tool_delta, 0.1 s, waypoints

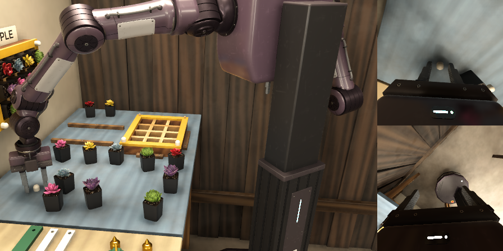R 398 438 1372, 0 100 0, 76 0 -65, 110. L -456 597 888, 0 100 0, 91 0 42, 42. Base. Camera 1411, 1 40 92, 100 -2 0

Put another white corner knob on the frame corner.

R500500500500500500500 L501500499501500499458 B500500500
